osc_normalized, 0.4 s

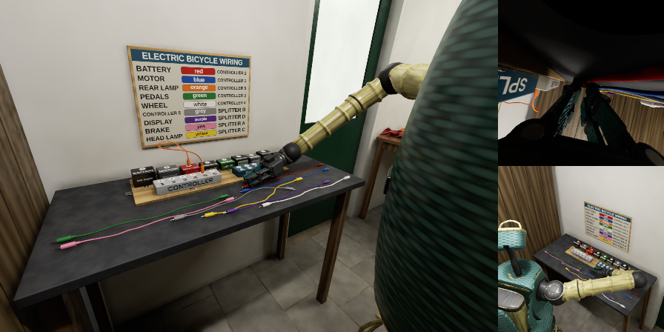R 654 -271 30, 31 89 -34, -95 32 0, 12. Base. Camera 194 378 408, 54 -75 -37, -80 -59 3

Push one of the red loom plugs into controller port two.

[0.012, 0.030, 0.152, -0.042, -0.030, 0.035, 1.00, 0.000, 0.000, 0.000]
